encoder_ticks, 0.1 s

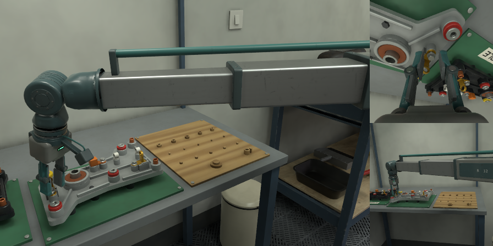R joints 30 89 227 227 -6 -78 28, 865 -501 83, 11 -18 -98, 84 54 -1, 26. Torso joints 657. Base. Camera 916 139 464, -50 -78 -38, -84 55 -1
2391,3062,227,227,1979,1157,2363,26,657,0,0,2048

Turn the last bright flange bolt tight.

2393,3076,230,230,1989,1128,2112,26,657,0,0,2048
